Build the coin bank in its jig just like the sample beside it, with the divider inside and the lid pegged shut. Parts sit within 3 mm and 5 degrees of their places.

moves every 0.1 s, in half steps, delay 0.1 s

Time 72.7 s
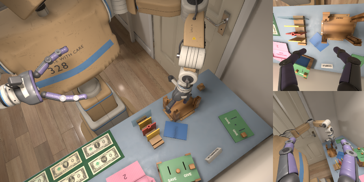C559 R441606328589514544535540416126t500426646i500574647e340626273 L521703343487599493584514552074t500550646i500460642e535615398

L494528476514564490500t500492494i500511493e445496408
L492536480514560488500t500492491i500510498
L492532482512556488500t500488487i500506499
L494524488508544490500t500489490i500505500
L496516492504530492500t500491494i500505500
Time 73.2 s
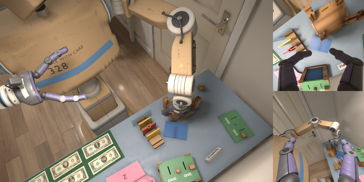C559 R441606327589514544536541416126t500426646i500574647e340625273 L520711338497599511600503502043t500536637i500476631e522615377

L498508498502514496500t500494498
L498502502500506498500t500495499
Lt500496500
Lt500496499i500501499
Lt500499500i500501500
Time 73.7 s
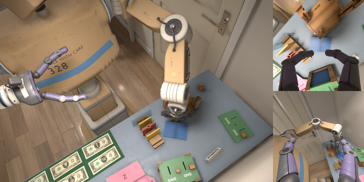C559 R441606327589514544536541416126t500426646i500574647e340625273 L520714336502599514599500487027t500525630i500481631e519616373

Lt500499499i500503499 B502502493
Lt500495498i500509496 B507507480
Lt500499500i500501500 B511511468
Lt500498501i500497501 B511511467
B506506480
